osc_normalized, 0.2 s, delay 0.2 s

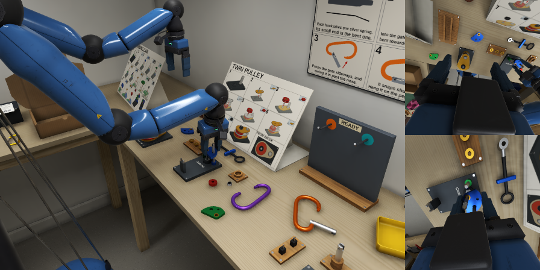R 587 -244 68, 4 21 -98, 98 -20 0, 41. L 664 35 271, 0 0 -100, 0 -100 0, 94. Base. Camera -1 -965 652, 53 69 -49, 78 -63 -4

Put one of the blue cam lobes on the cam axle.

[0.000, 0.000, -0.048, 0.000, 0.000, 0.000, 0.30, 0.000, 0.000, 0.000, 0.000, 0.000, 0.000, -1.00, 0.000, 0.000, 0.000]
